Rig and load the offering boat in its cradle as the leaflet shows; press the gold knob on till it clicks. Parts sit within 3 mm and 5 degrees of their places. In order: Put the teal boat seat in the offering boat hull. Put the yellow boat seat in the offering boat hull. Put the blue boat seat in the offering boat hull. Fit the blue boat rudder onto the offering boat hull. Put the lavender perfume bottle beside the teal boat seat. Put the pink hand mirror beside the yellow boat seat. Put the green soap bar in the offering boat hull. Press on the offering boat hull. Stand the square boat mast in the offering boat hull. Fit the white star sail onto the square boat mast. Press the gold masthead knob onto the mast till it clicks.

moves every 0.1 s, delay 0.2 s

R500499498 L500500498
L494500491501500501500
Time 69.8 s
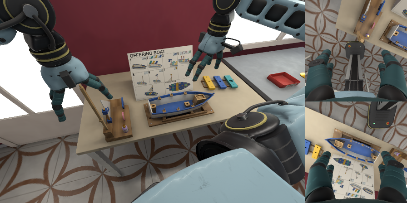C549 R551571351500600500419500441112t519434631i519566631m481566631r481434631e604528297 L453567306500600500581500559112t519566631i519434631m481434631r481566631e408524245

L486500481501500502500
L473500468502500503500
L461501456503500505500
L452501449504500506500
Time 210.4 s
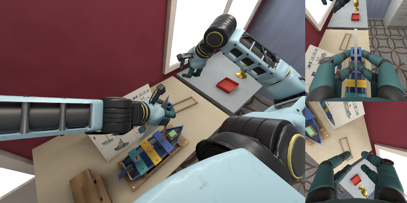C549 R541583367485589544478454586023t519480631i519519631m481519631r481481631e605565301 L513590314557565550564502424015t519515629i519484630m481494631r481506630e421521253

L500519498
L500513497
L501509498496500501500
L500505501494500501500
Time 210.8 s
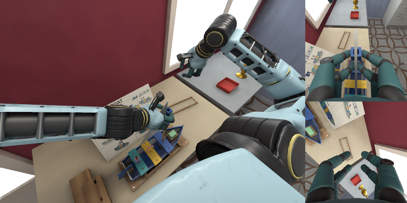C549 R541583367485589544478454586023t519480631i519519631m481519631r481481631e605565301 L513598314558565549564501423015t519515629i519484630m481494631r481506630e420528255

L500504502
L500504501498500500500
L499505497502500500500
L498503494505500499500
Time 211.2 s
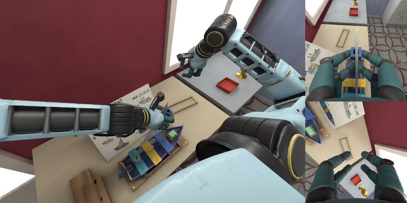C549 R541583367485589544478454586023t519480631i519519631m481519631r481481631e605565301 L514600315558567546564498423015t519515629i519484630m481494631r481506630e423525256

L498502492507500499500
L499502492508500499500
L500502494508500499500
L501502495507500499500i500537477m500536473
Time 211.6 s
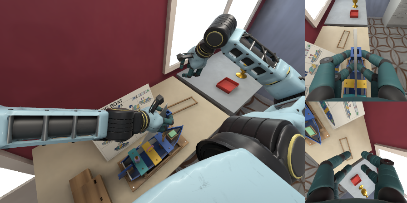C549 R540583367485589544478454586023t519480631i519519631m481519631r481481631e605565301 L513600314558565549564501423015t519515629i519484630m481494631r481506630e420530257

L501502496505500500500
L500502497
L500502500498500500500
L500501502494500500500
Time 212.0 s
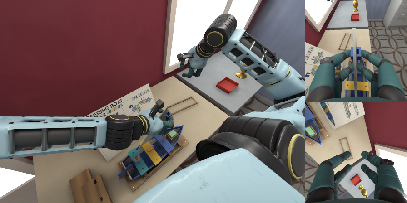C549 R541583367485589544478454586023t519480631i519519631m481519631r481481631e605565301 L513601313559561553564506423015t519515629i519484631m481494631r481506630e416538257

L500500503
hold
hold
hold
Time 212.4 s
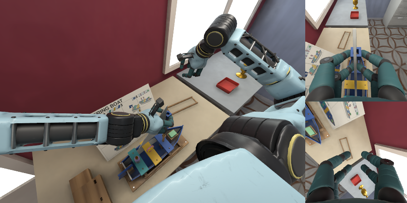C549 R541583367485589544478454586023t519480631i519519631m481519631r481481631e605565301 L513602313559564550563503423015t519515629i519484631m481494631r481506630e417535257

hold
hold
hold
hold
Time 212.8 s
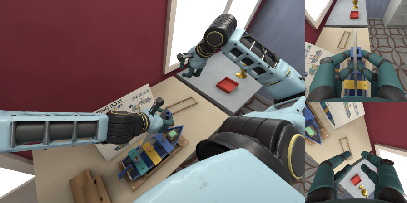C549 R541583367485589544478454586023t519480631i519519631m481519631r481481631e605565301 L513601314559564550564502423015t519515629i519484631m481494631r481506630e418534257

L500499499
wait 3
L500509499499500500500e504503503
L500520500498500500500e505510506
L500531500498501500500
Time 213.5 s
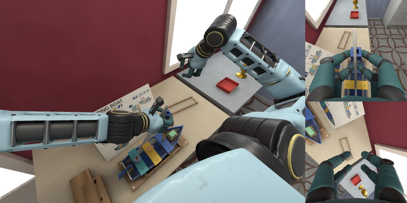C549 R541583367485589544478454586023t519480631i519519631m481519631r481481631e605565301 L513601314559564550564502423015t519515629i519484631m481494631r481506630e418534257

L500537499499502500500
L499540498500503500500
L499540498
L499535498500502500500
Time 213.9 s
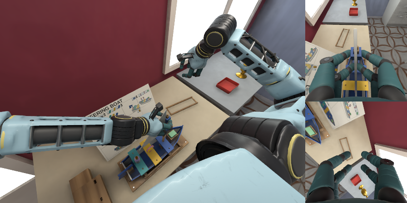C549 R541583367485589544478454586023t519480631i519519631m481519631r481481631e605565301 L513611314559565548562501422015t519515629i519484631m481494631r481506630e419540259

L499529498
L500521498
L500515498
hold
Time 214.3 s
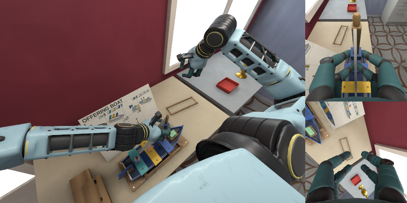C549 R541583367485589544478454586023t519480631i519519631m481519631r481481631e605565301 L513623314560564547561501421015t519515629i519484631m481494631r481506630e418551260

hold
hold
hold
Lt500488495i500520491m500520489r500482490
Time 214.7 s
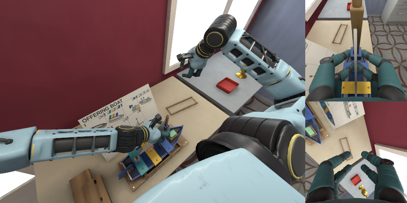C549 R541583367485589544478454586023t519480631i519519631m481519631r481481631e605565301 L513626314560565547561501421015t519515629i519484631m481494631r481506630e418554260

Lt500501500i500501500m500501500r500499500
Lt500502500i500498500m500498500r500502500
Lt500504500i500496500m500496500r500504500
Lt500508501i500492500m500486500r500514500
Lt500510501i500491500m500481499r500517500
Lt500505501i500496500m500486500r500513500
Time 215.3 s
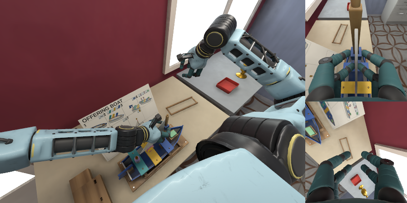C549 R541583367485589544478454586023t519480631i519519631m481519631r481481631e605565301 L513626314560565547561501421022t519519630i519481631m481491631r481510631e418554260

Lt500500501m500493500r500506500
L495495495m500499500
L488487489i500501500
L479476483t500502500i500498500m500498500r500503500
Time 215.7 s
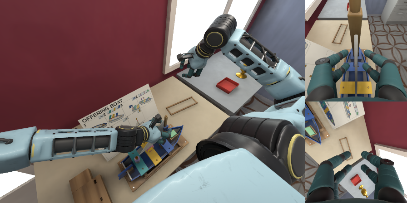C549 R541583367485589544478454586023t519480631i519519631m481519631r481481631e605565301 L513626314560565547561501421034t519525631i519475631m481476631r481524631e418554260

L472465477501501500500i500498500e475463481
L471453475r500502500e475452476
L476443476501500500500e480442473
L488436484501500500500e496433476
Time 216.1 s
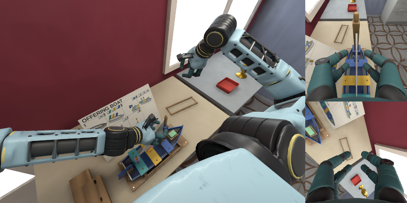C549 R541583367485589544478454586023t519480631i519519631m481519631r481481631e605565301 L507617309560564547561501420036t519526631i519474631m481474631r481526631e412549256

L502433494e517423480
L512436503e537418481
L515443509499501500500e558413477
L513454510e569420473
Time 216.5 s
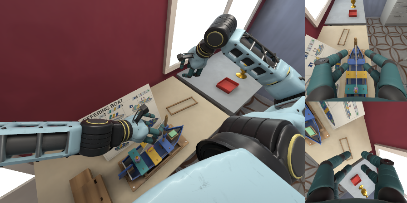C549 R541583367485589544478454586023t519480631i519519631m481519631r481481631e606565301 L503597306560564548561502421037t519527631i519473631m481474631r481526631e409529249

L508466509499500500500e569437473
L504477506
L501487503
hold
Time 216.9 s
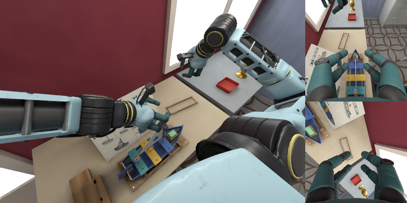C549 R541583367485589544478454586023t519480631i519519631m481519631r481481631e605565301 L507583309561565546560501420037t519527631i519473631m481474631r481526631e427503241

hold
hold
hold
B500500499
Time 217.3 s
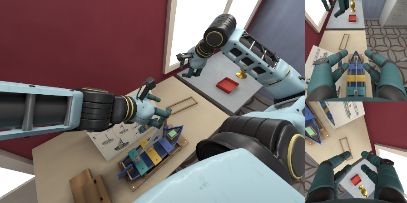C549 R540583367485589544478454586023t519480631i519519631m481519631r481481631e605565302 L507581310561565546560501420037t519527631i519473631m481474631r481526631e435498238

B503498493
B508495481
B514491467
L500501502 B519488454
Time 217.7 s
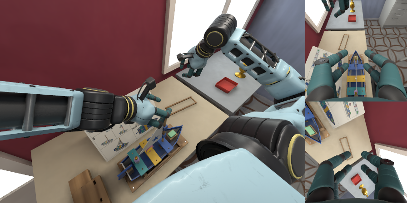C549 R541582367485588544478454586023t519480631i519519631m481519631r481481631e605565303 L507581310561564547560501420037t519527631i519473631m481474631r481526631e435498238

B523485444
B526482436
B528480430
B529480427
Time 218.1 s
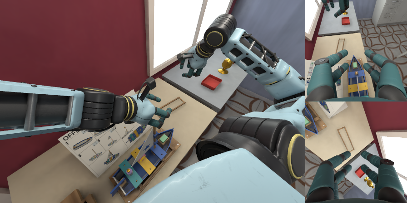C549 R541583367485589544478454586023t519480631i519519631m481519631r481481631e604565302 L507581310561565547560501420037t519527631i519473631m481474631r481526631e436498235

B529480426
B528480429
B526481434
B523484442
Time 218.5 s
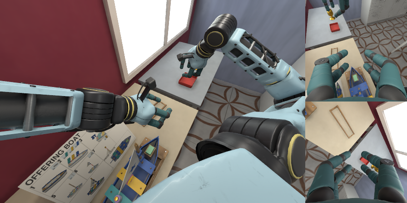C549 R541583367485589544478454586023t519480631i519519631m481519631r481481631e603565302 L507581310560565546560501420037t519527631i519473631m481474631r481526631e435498233

B519487451
B515490463
B510494476
B504498490
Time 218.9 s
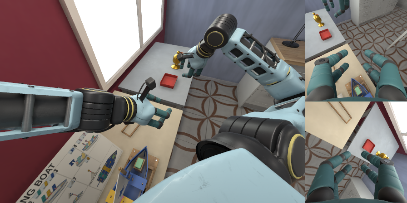C549 R541583366485589544478454586023t519480631i519519631m481519631r481481631e604565300 L507581309560565546560501420037t519527631i519473631m481474631r481526631e435498234

hold
hold
hold
hold
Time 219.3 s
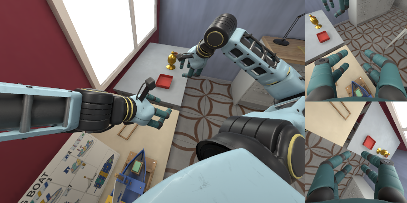C549 R540582366485589544478454586023t519480631i519519631m481519631r481481631e605565301 L507581309561565546560501420037t519527631i519473631m481474631r481526631e435498237

hold
L490508495502499505500
L478516488504498510500
L461525482507497516500
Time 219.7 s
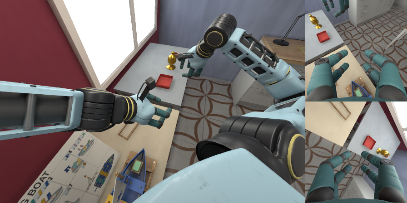C549 R541583367485589544478454586023t519480631i519519631m481519631r481481631e605565301 L507581310560565547560501420037t519527631i519473631m481474631r481526631e435498238

L447530481508496519500
L438530485509495521500
L434527490509493521500e471512486
L432522495508493521500e480503482
